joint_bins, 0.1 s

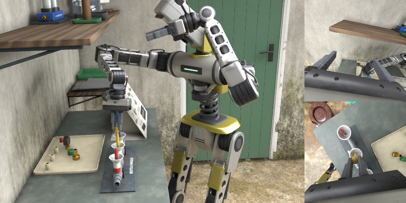R joints 104 38 -106 106 -89 71 37, 464 -118 996, 18 10 -98, 51 -86 1, 16. L joints 89 31 -29 116 -108 85 29, 431 59 1381, 68 -68 -28, -71 -70 -5, 110. Torso joints 437. Base. Camera 1276 879 1529, -68 -66 -32, -69 73 -3

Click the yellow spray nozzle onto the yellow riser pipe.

127 128 128 128 127 127 128 0 128 128 128 128 128 128 128 255 128 128 128 128
